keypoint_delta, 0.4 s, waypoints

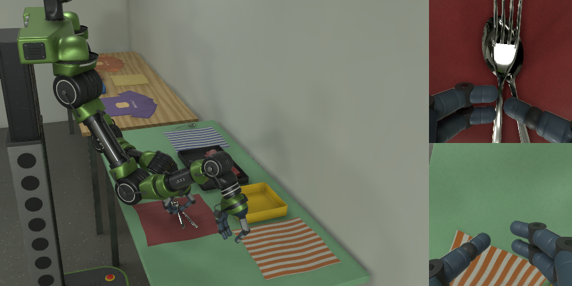R 82 870 1170, 0 100 0, -77 0 64, 22, tips 0 -20 145, 12 19 147, -12 19 147. L -109 997 1486, -3 100 9, 96 0 28, 6, tips 0 12 128, 12 -11 130, -12 -11 130. Base. Camera 1014, 1 43 90, 100 -3 0

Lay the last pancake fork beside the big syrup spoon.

R500500500496500503503500497t500500500i500500500m500500500 L500500500512500503488500497t500507501i500495501m500494501 B500500500
